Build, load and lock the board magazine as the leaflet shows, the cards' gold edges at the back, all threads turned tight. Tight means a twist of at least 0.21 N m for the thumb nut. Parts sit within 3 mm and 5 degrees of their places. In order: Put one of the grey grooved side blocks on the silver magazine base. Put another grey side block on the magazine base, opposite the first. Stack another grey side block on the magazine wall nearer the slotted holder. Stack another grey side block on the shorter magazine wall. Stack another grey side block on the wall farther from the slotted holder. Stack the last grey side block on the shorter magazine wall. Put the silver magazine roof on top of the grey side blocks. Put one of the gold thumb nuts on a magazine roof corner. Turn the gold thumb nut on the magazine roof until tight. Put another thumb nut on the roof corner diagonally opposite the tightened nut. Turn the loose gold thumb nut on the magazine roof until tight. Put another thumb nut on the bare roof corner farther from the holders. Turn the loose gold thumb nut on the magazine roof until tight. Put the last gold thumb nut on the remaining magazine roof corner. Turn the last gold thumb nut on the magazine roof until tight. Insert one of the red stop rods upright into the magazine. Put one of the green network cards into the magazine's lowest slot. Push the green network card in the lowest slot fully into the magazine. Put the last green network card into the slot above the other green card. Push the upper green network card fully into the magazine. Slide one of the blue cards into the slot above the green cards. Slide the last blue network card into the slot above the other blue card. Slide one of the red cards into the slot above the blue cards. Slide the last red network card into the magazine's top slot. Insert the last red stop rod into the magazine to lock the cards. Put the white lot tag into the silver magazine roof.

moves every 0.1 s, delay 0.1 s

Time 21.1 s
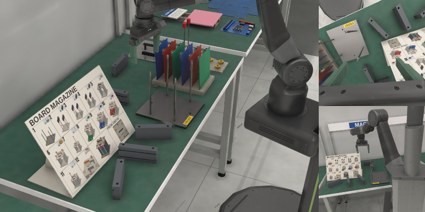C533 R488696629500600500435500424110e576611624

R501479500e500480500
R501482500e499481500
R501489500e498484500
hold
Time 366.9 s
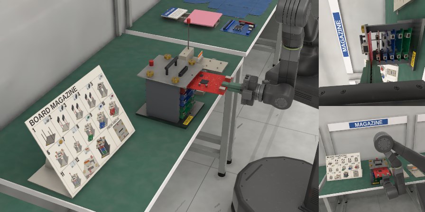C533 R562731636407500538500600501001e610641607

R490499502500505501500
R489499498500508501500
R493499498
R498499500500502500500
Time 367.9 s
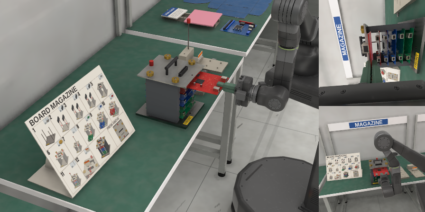C533 R557730636410500544500600500001e607640609

R477499511500501500500
R473499514
R471499516
R471499516
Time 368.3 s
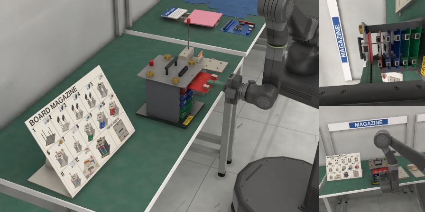C533 R546730641411500545500600500001e598640616

R477499513
R485499510500500500523
R493499505
hold
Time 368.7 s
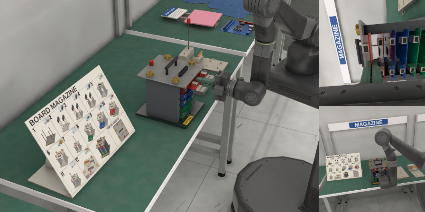C533 R537730646411501545501600500001e588640625

hold
hold
hold
R500500501
hold
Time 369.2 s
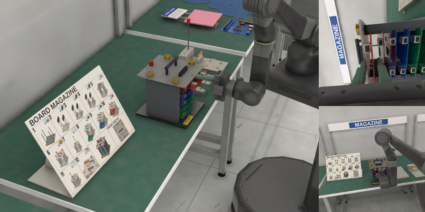C533 R537730645411500545500600500024e588640625

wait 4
R502500501
hold
hold
hold
R507499497
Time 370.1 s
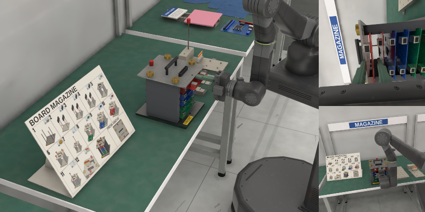C533 R537731645411500545500600500024e588640625

R514499493
R519496491
R519494492
R513491495
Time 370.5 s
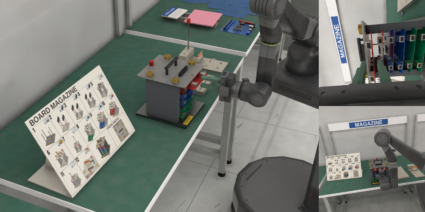C533 R543730642411500545500600500024e593640621

R506489498
R500493501
R496498503
R491500505
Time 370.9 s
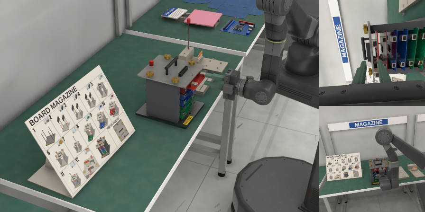C533 R545726641411500545500600500024e597636619

R487500508
R483499511
R480499511
R482499510
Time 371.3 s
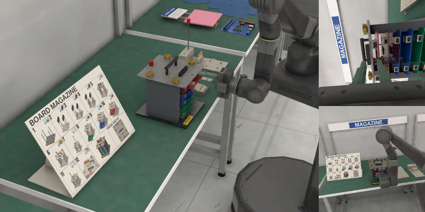C533 R539726644411500545500600500025e592636624

R487500508
R490500506
R492500505
hold
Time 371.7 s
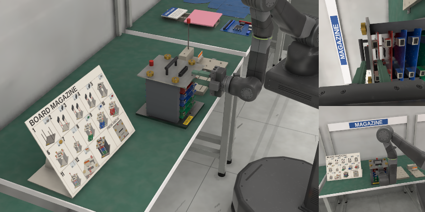C533 R533726647411500545500600500024e587636630

hold
R501499501
hold
R502499500
R509500496
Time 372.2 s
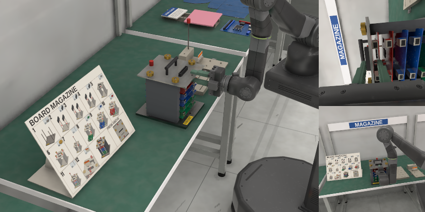C533 R532726648411500545500600500024e586636631

R519499492500500500511
R528498491499502501500
R532495494498505501500
R531490508496513502500
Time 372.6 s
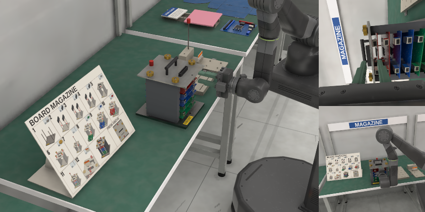C533 R542726645412500547500600499024e592636625

R528484526493521504500
R523478543489529505500
R519474556487535506500
R515474562485537507500
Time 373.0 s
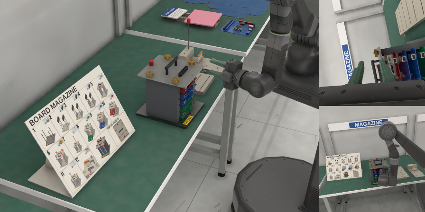C533 R553718658433503574491599488035e602629622

R511475563484537508500
R508476563483537509500
R506479562483536510500
R504482560483535511500
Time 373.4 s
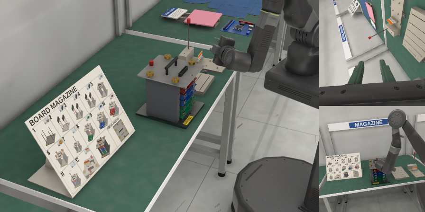C533 R557707684480520596469591475035e602614641

R502486559483535512500
R500490558482534513500
R498493557482533514500
R495497555483532515500
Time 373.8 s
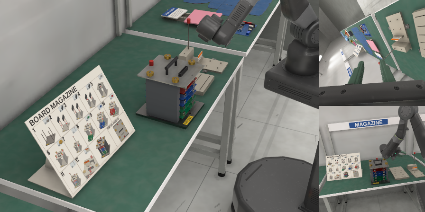C533 R558702709523546586440576476035e601605665

R492500554483531517500
R490503554483531518500
R488506554484530519500
R485510554485529521500
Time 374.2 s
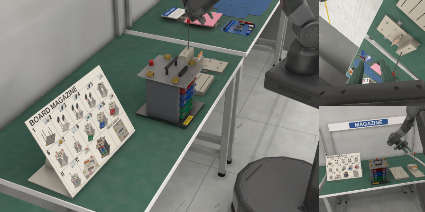C533 R554703733542574553415553494035e600603686

R483511553486529522500
R482512554486528523500
R480512553487526525500
R481511550489524524500
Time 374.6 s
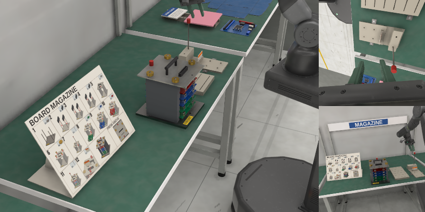C533 R545709757529594517406524526035e597606705

R483509544492521521500
R487508533494515516500
R492505521497510511500
R496502509499505506500
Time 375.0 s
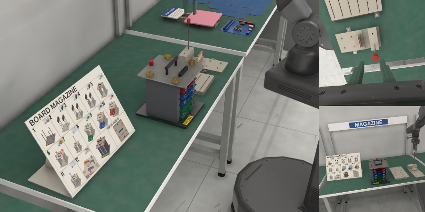C533 R538713774503600500414503550035e598610720

hold
R501500499
hold
hold
hold
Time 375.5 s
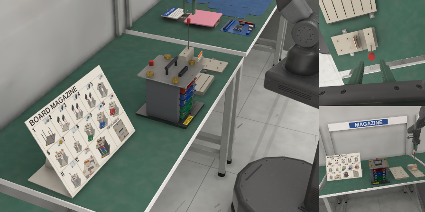C533 R537714776500600500415500553035e598610722

hold
hold
R501499498
hold
R501499498
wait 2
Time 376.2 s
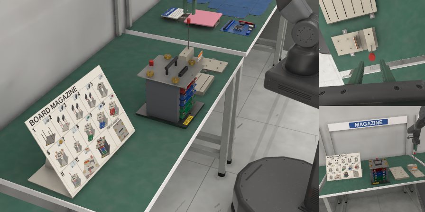C533 R537714775500600500415500553035e598610721

R500506499
R499513498
R499518498
R500519499
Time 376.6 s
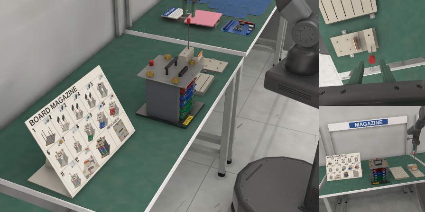C533 R537718775500600500415500553035e597611722

R502518500
R502514500
R501507499
hold
